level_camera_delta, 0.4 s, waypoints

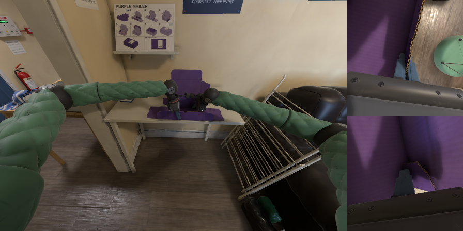R 151 475 700, -29 77 57, 4 -58 81, 0. L 35 475 590, 28 96 -1, -6 0 -100, 3. Base. Camera 501, 0 62 79, 100 0 0

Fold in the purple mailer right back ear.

R500501503499500501501 L501509499500500500497 B500500500
